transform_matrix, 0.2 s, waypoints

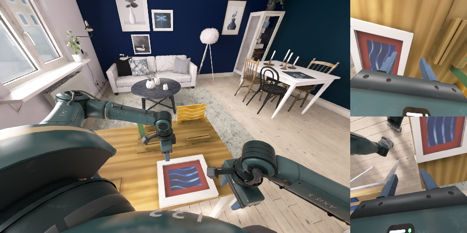R 324 -13 144, -1 1 -100, 71 71 0, 60. L 360 282 87, 0 -1 -100, 71 70 0, 60. Base. Head 35 38. Camera 100 49 584, 65 45 -61, 57 -82 0
right matrix: -0.709 0.705 -0.011 0.324 0.705 0.709 0.014 -0.013 0.018 0.002 -1.000 0.144; gripper: 0.060
left matrix: -0.702 0.712 0.004 0.360 0.712 0.702 -0.005 0.282 -0.007 0.000 -1.000 0.087; gripper: 0.060
base: 0.000 0.000 0.000
head: 0.609 0.662

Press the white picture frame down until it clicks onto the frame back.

right matrix: -0.709 0.705 -0.011 0.324 0.705 0.709 0.014 -0.013 0.017 0.002 -1.000 0.144
left matrix: -0.702 0.713 0.002 0.359 0.713 0.702 -0.004 0.304 -0.004 -0.002 -1.000 0.131
